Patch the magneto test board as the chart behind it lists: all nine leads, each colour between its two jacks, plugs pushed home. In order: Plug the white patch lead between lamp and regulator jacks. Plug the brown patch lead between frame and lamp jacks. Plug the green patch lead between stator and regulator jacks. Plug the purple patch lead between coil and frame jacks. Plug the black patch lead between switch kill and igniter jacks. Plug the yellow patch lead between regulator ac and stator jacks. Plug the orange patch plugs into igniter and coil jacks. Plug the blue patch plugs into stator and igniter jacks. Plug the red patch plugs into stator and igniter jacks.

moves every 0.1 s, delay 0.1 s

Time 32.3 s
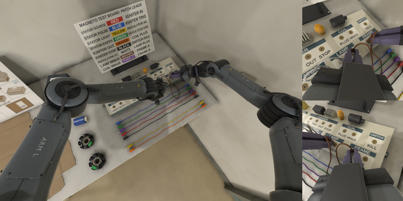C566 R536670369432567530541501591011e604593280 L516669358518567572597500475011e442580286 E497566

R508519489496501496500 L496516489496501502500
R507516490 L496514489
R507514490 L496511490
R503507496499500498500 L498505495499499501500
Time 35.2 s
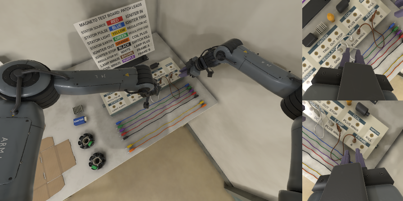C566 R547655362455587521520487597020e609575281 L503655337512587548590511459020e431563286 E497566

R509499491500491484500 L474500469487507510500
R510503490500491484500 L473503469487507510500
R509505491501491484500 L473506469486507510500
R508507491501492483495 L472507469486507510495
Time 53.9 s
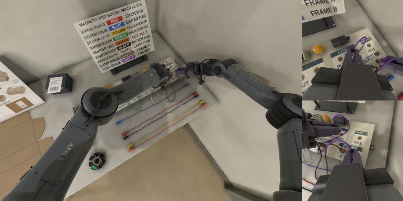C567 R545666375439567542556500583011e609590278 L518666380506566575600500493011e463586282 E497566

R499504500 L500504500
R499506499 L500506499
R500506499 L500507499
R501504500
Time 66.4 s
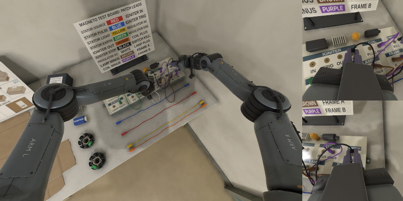C567 R537666391447567552570500572011e591593286 L491666364492567574599500510011e432585285 E497566

hold
hold
hold
R499501500 L501502501
R499503499 L501504501
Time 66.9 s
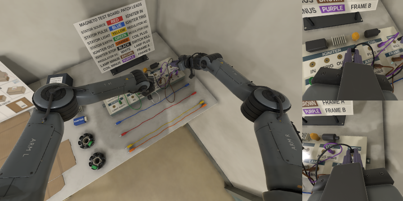C567 R537666391447567552570500572011e591593286 L491666364492567574599500510011e432585285 E497566

R499505499 L500506500
R500506499 L500506499
R500504499 L500504499
hold
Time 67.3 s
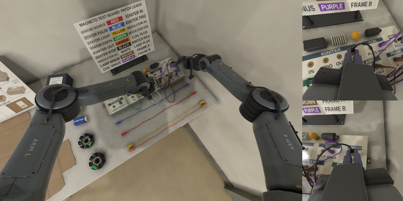C566 R537668391446567552570500572011e591594285 L491668364492567574599500510011e433586285 E497566

hold
hold
R502512495497500499500 L500509496498501500500
R504521491496500498500 L500516493497501500500
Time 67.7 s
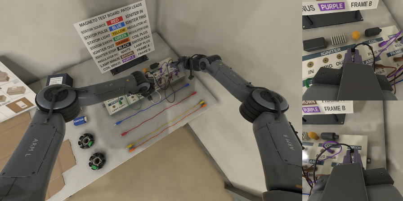C566 R537668391447567552570500572011e591594285 L492668364492567574599500510011e433586285 E497566

R505522488496500497500 L500517491497501501500
R506521486495501496500 L500516489496501501500
R506518487 L499514488
R505516488496500498500 L500511489497501500500
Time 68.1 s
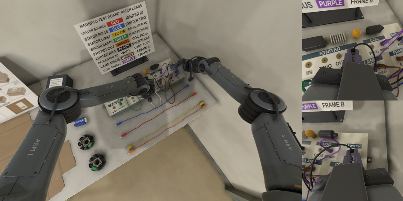C566 R537671390447568551570500571011e591596284 L492671363492568573600501509011e433588283 E497566

R502508494499500499500 L500505494499500500500
R499500500501500500500 L501500500501499499500
R498498501501500500500 L501498501502499499500
hold
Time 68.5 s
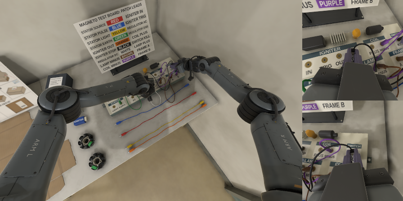C567 R537671391447567552570500571011e590595285 L491671364492567574600500510011e433588284 E497566

R499498501
hold
R499498501500500501510 L502498501501500500510e502496501
R499499500500500501509 L501500500501500500509e502497501
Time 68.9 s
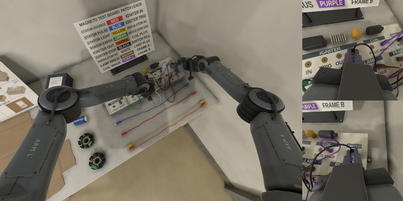C567 R537671391447567552570500571011e589595285 L491671364492567574599500510011e433588284 E497566

R499500499 L501501499
R500501499500499500500 L501502499500501499500
L500502499
hold
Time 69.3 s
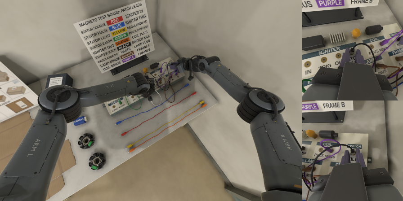C566 R537671391447567552570500572020e589595285 L492671364493568573600500510020e434587284 E497566

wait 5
R500501499
hold
R500501499
hold
hold
hold
R504489495 L500489493
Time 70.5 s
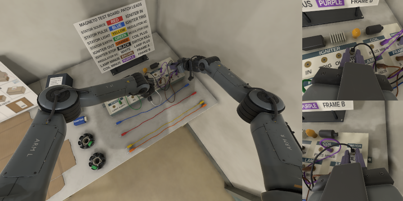C566 R537671390447567551570500572020e590595285 L492671364493568573600500510020e433587284 E497566

R508478490500500499500 L500478486500500501500
R512475486500496495500 L501475481496503503500
R512478483499492490500 L500478476491507505500e490483502
R512481480498490487500 L498481472488508506500
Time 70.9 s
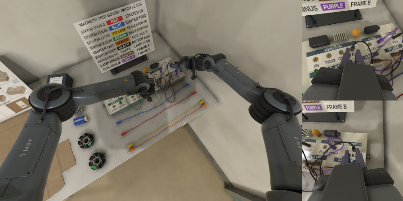C567 R540664386448569550568498573020e599591283 L492664358493569572600502507020e429584285 E497566

R513485477498489485500 L497484469487509507500
R515489474497489485500e512475498 L497488465486510507500
R516492473497489485500e511475497 L496491462486510507500
R515494472498489485500 L496494460486509507500e500486501
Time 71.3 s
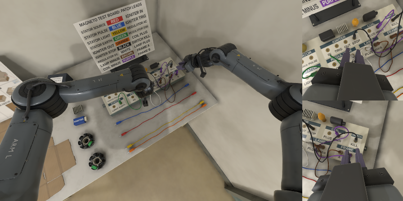C567 R546657376457581541554487583020e606580282 L491656344495581558599512492020e425578285 E497566

R515496471498489484500 L496497459486509508500e503478503
R516499470497489484500 L495499457486510508500e504473503
R516501470497489485500 L494501456486510507500e505471501
R516503470497489485500 L494503455486510507500e509471501
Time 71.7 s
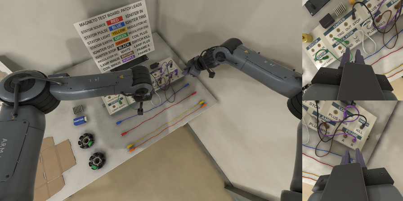C567 R553655364471590532535478591020e611572280 L489655326493591542595519474020e425569286 E497566

R516505470497489485500 L494505455486510508500e510473500
R516507470498489485500 L493506455486509508500e513477500
R516508470498489485495 L493508455485509507495e515480500
R515509471498489484500 L494510457485510507500e519478499
